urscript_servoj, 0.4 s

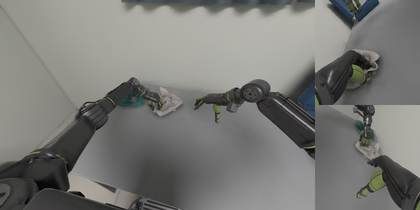R joints 64 44 -57 100 78 -69 -8, 513 -136 907, 0 1 -100, 57 82 1, 96, tips 15 -12 123, 20 102 125, 4 106 125, -13 107 122, -28 105 102. L joints 63 21 -55 39 101 -71 -79, 609 141 778, 2 -15 -99, -16 98 -15, 19, tips 16 -32 123, 21 -64 125, 4 -66 125, -13 -64 122, -27 -65 110. Torso joints 368. Base. Head 13 45. Camera 102 17 1339, 69 15 -71, 22 -98 0
servoj([1.1089, 0.7711, -1.0014, 1.7375, 1.3653, -1.1969, -0.1320]) # right
rq_move(0) # right
set_thumb([0.015, -0.012, 0.123]) # right
set_index([0.020, 0.102, 0.125]) # right
set_middle([0.004, 0.106, 0.125]) # right
set_ring([-0.013, 0.107, 0.122]) # right
set_little([-0.028, 0.105, 0.102]) # right
servoj([1.0935, 0.3687, -0.9667, 0.6828, 1.7584, -1.2339, -1.3773]) # left
rq_move(206) # left
set_thumb([0.016, -0.032, 0.123]) # left
set_index([0.021, -0.064, 0.125]) # left
set_middle([0.004, -0.066, 0.125]) # left
set_ring([-0.013, -0.064, 0.122]) # left
set_little([-0.027, -0.065, 0.110]) # left
set_torso([0.368])
set_base([0.000, 0.000, 0.0000])
set_head([0.2183, 0.7877])

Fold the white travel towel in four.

set_index([0.021, 0.106, 0.124]) # right
servoj([1.0868, 0.3649, -0.9663, 0.6779, 1.7580, -1.2293, -1.3833]) # left
rq_move(255) # left
set_thumb([0.017, -0.048, 0.118]) # left
set_index([0.020, -0.055, 0.122]) # left
set_middle([0.004, -0.061, 0.123]) # left
set_ring([-0.013, -0.061, 0.122]) # left
set_little([-0.027, -0.063, 0.109]) # left
set_base([0.000, 0.000, -0.0001])
set_head([0.2155, 0.7884])
